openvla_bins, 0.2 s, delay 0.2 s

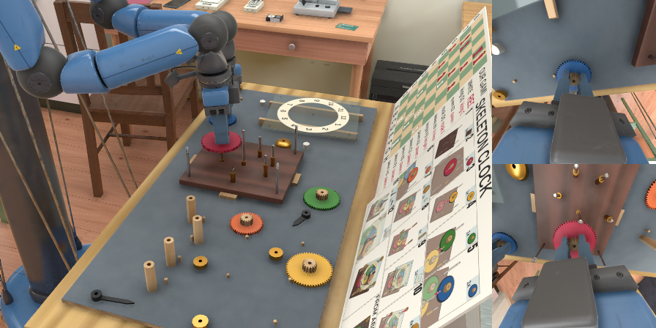R -50 -62 1150, 9 82 56, 2 56 -83, 20. L -58 -126 1359, -1 83 56, -62 44 -65, 19. Base. Camera 685, 0 -83 -56

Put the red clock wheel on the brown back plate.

128 140 136 128 128 128 0 128 128 128 128 128 128 0 128 128 128
